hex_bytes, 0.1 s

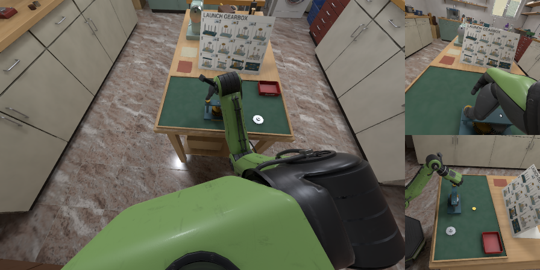R 32 491 467, -37 92 11, 33 2 94, 21, tips 15 22 124, 15 72 125, 6 44 74, -10 40 66. Base. Camera 639, 0 89 45, 100 0 0

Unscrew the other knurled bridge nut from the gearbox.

7F17CF8037EA8CB8CDC89800800800800800800800800800800800800800800800
